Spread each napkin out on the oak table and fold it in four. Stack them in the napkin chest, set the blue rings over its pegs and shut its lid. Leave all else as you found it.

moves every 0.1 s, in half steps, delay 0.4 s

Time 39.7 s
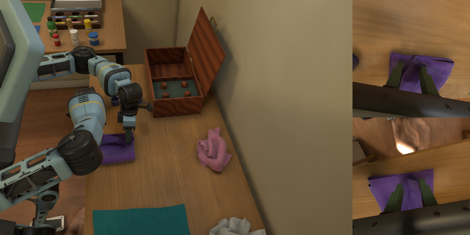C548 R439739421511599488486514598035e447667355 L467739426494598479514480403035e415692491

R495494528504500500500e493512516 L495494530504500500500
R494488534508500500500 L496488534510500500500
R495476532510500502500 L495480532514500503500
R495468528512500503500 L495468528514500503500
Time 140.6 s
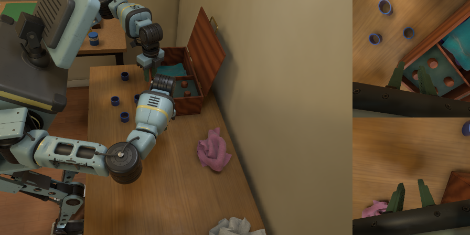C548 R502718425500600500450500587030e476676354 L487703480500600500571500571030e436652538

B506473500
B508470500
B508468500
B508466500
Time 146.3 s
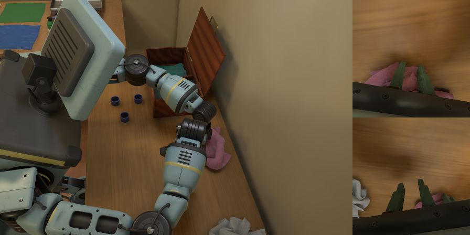C548 R524718376500600500450500587030e498676305 L539744420500600500515500599026e475676461

L464504506
L466506506
L468504507e493490522
L472504505e493490518
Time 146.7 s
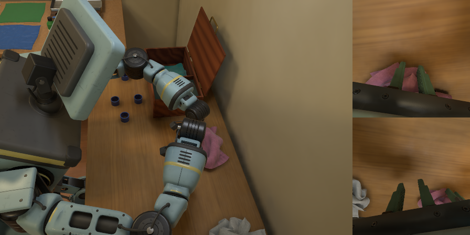C548 R524718376500600500450500587030e498676305 L531744422501600500515500599026e473674468

L480504503e495494512
L488504501
hold
hold
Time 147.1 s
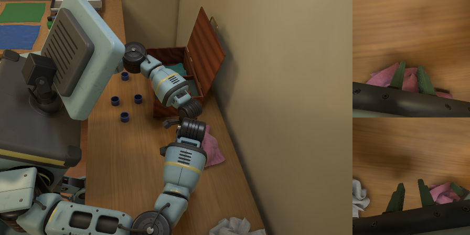C548 R524718376500600500450500587030e498676305 L525744422501600500515500599026e471671474

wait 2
L502504500500500502492
L504504500
L502504500500500500492
L502506500500500500492
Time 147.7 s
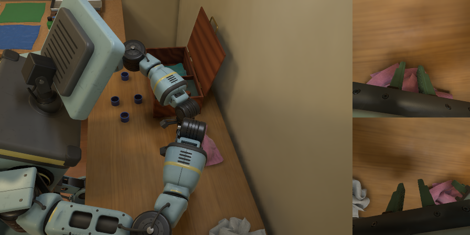C548 R524718376500600500450500587030e498676305 L524744423500600500515500599026e470671475

L500506500500500500494
L500504500500500500496
L500506502500500502497
L500506500500500502497
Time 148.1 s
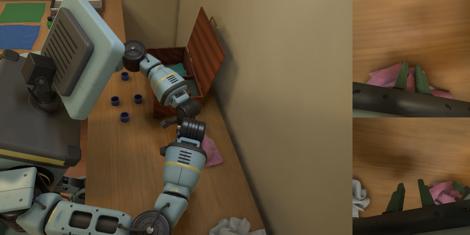C548 R524718376500600500450500587030e498676305 L525744422500600500515500599011e471671474

hold
hold
hold
R502500494500508500500 L500494502
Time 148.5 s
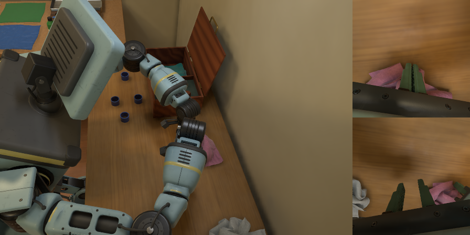C548 R524718376500600500450500587030e498676305 L525744422500600500515500599002e471671474

R503498486500514500500 L498482500
R503496480500520500500 L500468500
R503496478500526500500 L498458498
R503496476500530500500 L496454498
R505496474500530500500 L498452498
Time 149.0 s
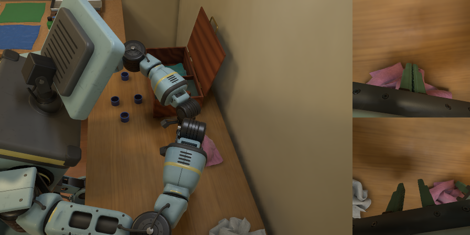C548 R524718374500600500457500590030e498676304 L525742422500600500515500599002e471671474

R505496474500530500500 L498450498e496468496
R503496476500530500500 L498450498
R503496476500530500500 L496448496
R503496476500530500500 L496448496
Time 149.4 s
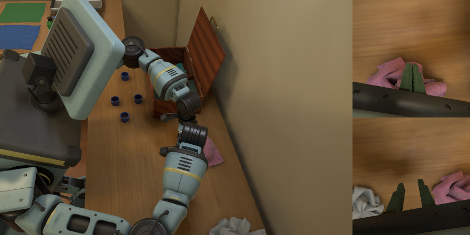C548 R525717369500600500475500597030e496675299 L524733422500600500515500599002e470666475

R503496476500530500500 L498448498
R503496476498530500500 L498446496502500498500
R501496476498530500500 L498444494502502496500
R501496476500528500500 L498444492502504494500e490464494
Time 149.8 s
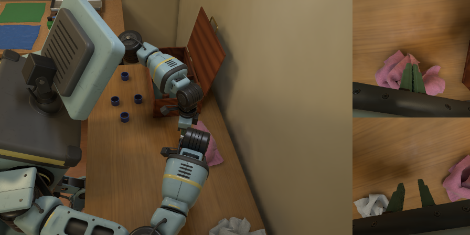C548 R526716364500600501499499600030e495675295 L523721421500600500515500599002e468660474

R503496474500530500500 L498442492502502494500
R503496474500530500500 L499440488502502494500
R501496476500530500500 L499440488502504494500
R501496478500530500500 L501438488502504492500
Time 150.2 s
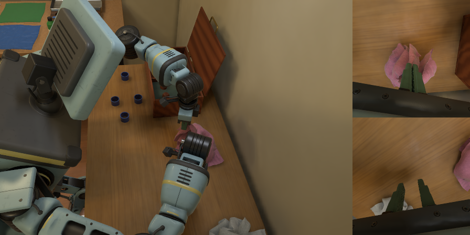C548 R526715358500600500521500598030e493675291 L523709420503600501517499599002e467653473

R501496478500530500500 L499438486502502494500e489466483
R503496478500530500500 L499440484500502494500e489466481
R501496482500530500500e493492486 L499440486502504492500
R501494484500530500500 L500440490502504492500
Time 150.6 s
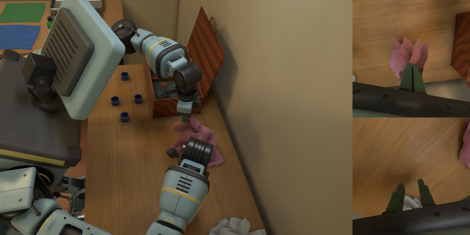C548 R527714353500600500544500590030e492675287 L523695418508600503519496598002e465647471

R501494486500530500500 L498442490502502492500
R499496488500530500500 L498444490502502492500
R499496488500528500500 L500444490504502490500
R499496488500530500500 L500444490504502490500e485470483
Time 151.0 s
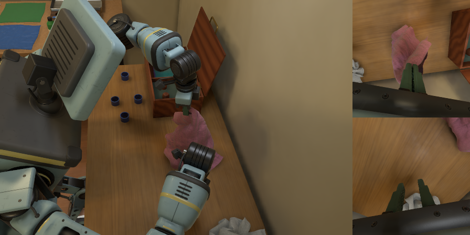C548 R527713348500600500566500575030e490674283 L522680414514599504521493598002e462640467

R499496488500530500500 L498444490502504490500e485468483
R498496490500530500500 L498444490502504490500
R498496492498530500500 L498446490504502490500
R498496492500528500500 L498446492504502490500
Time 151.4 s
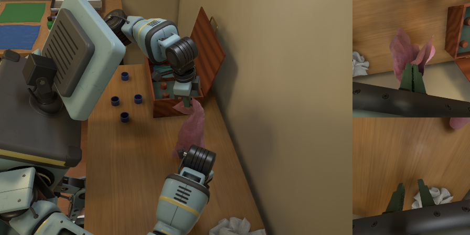C548 R527712346500600500580500561030e489673281 L522669412520598506522490597002e460634463

R498496492500526500500 L498450492502502490500
R498496494500524500500 L498456494502502492500
R498496498500520498500 L498466494502502494500
R498498498500514498500 L500474496502502494500
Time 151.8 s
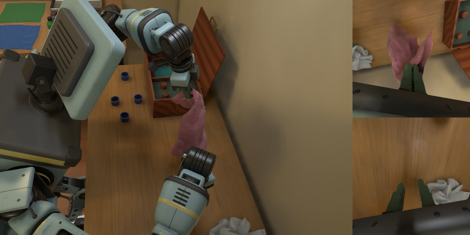C548 R526711344500600500591500541030e488673280 L522657410528596508523486596002e457628460

R500500500500508500500 L500486498
R500500500
hold
hold
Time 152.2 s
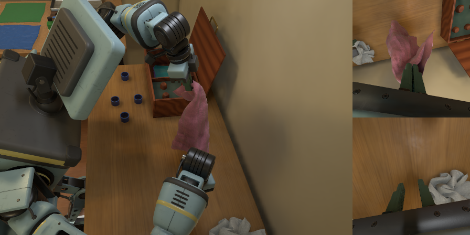C548 R526711343500600500596499526030e487672279 L521649409533594509524483596002e455625457

hold
hold
hold
hold
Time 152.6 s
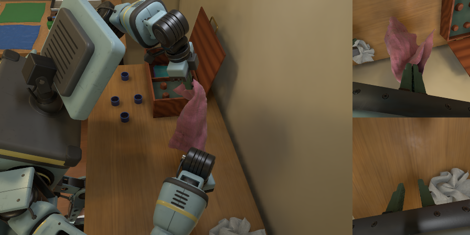C548 R526711343500600500597500525030e487673279 L521648409533594509524483596002e455625457

hold
hold
hold
hold
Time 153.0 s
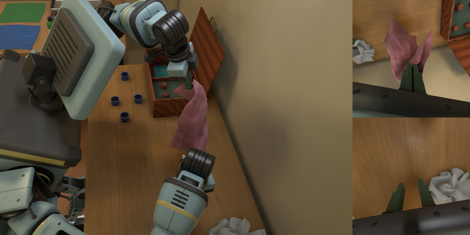C548 R526711343500600500597500525030e487673279 L521648409533594509524483596002e455625457

hold
hold
hold
hold
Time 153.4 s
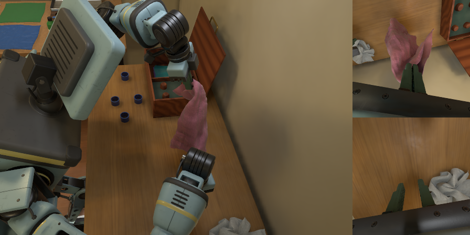C548 R526711343500600500597500525030e487673279 L521648409533594509524483596002e455625457

hold
hold
hold
hold
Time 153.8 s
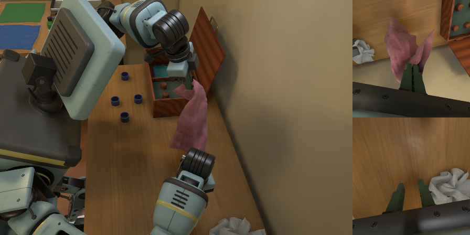C548 R526711343500600500597500525030e487673279 L521648409533594509524483596002e455625457

hold
hold
hold
hold
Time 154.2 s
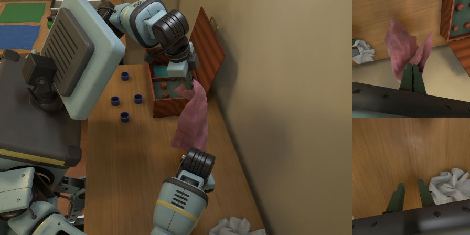C548 R526711343500600500597500525030e487673279 L521648409533594509524483596002e455625457

hold
hold
hold
hold
hold
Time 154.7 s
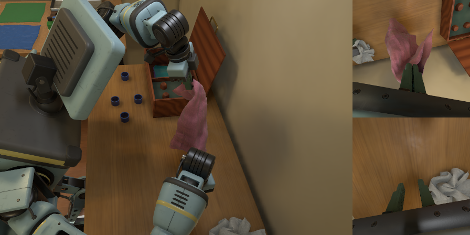C548 R526711343500600500597500525030e487673279 L521648409533594509524483596002e455625457

hold
hold
hold
hold
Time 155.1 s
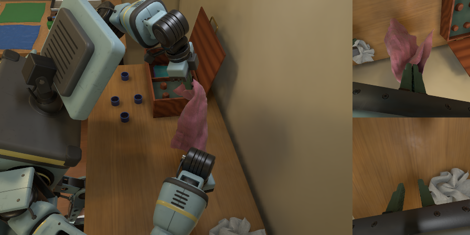C548 R526711343500600500597500525030e487673279 L521648409533594509524483596002e455625457

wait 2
L500500500502506500500
L502500500504514502500e498496498
L504500502508520502500
L504500500510524502500
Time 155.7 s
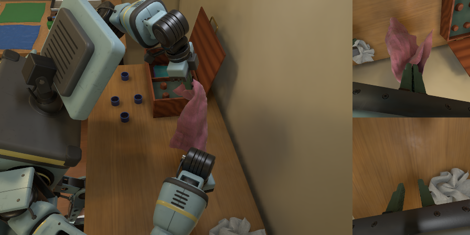C548 R526711343500600500597500525030e487673279 L521648409533594509524483596002e455625457

L504502500510528502500
L506502502510530502500
L506502502510530502500
L504502500510528502500
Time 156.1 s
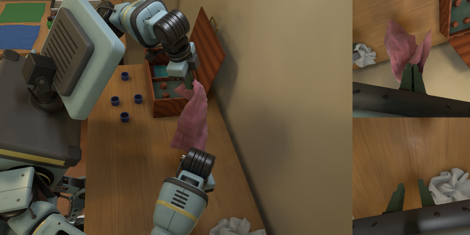C548 R526711343500600500597500525030e487672279 L522648409533594509537478590002e455625456

L504502500510528502500
L504502500510528502500
L504502502510528502500
L504502502510530502500e500500498
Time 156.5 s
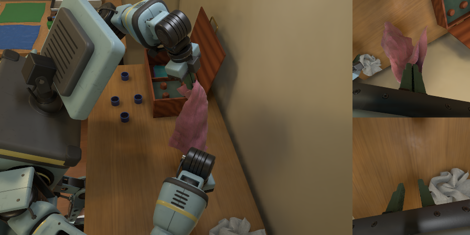C548 R526711343500600500597500525030e487672279 L523649409533594509557473578002e456627456

L506502500510530502500
L504502500510530502500
L504504500510528502500
L504502502510528502500
